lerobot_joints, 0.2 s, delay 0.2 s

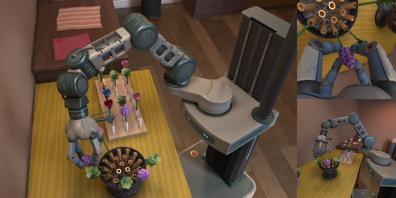R joints 54 -52 33 80 -41 53 13, 626 0 999, 13 39 -91, 92 30 26, 41, tips 0 -30 157, 25 0 159, 0 30 157, -26 0 160. Torso joints 593. Base. Camera 771 571 1847, -39 -58 -71, -83 56 0
{"j1.pos": 54.4, "j2.pos": -52.4, "j3.pos": 32.5, "j4.pos": 79.9, "j5.pos": -40.5, "j6.pos": 52.9, "j7.pos": 13.2, "grip.pos": 26, "thumb_x.pos": 0.0, "thumb_y.pos": -30.2, "thumb_z.pos": 157.5, "index_x.pos": 25.1, "index_y.pos": 0.0, "index_z.pos": 159.3, "middle_x.pos": 0.0, "middle_y.pos": 30.2, "middle_z.pos": 157.3, "ring_x.pos": -25.6, "ring_y.pos": 0.0, "ring_z.pos": 159.5, "t1.pos": 593.1, "forward.pos": 0.0, "left.pos": 0.0, "turn_left.pos": 0.0}

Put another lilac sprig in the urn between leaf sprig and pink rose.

{"j1.pos": 53.7, "j2.pos": -50.0, "j3.pos": 30.8, "j4.pos": 78.8, "j5.pos": -44.1, "j6.pos": 55.3, "j7.pos": 15.5, "grip.pos": 40, "thumb_x.pos": 0.0, "thumb_y.pos": -40.7, "thumb_z.pos": 157.5, "index_x.pos": 42.9, "index_y.pos": 0.0, "index_z.pos": 157.3, "middle_x.pos": 0.0, "middle_y.pos": 41.6, "middle_z.pos": 157.3, "ring_x.pos": -42.3, "ring_y.pos": 0.0, "ring_z.pos": 157.5, "t1.pos": 593.2, "forward.pos": 0.0, "left.pos": 0.0, "turn_left.pos": 0.0}
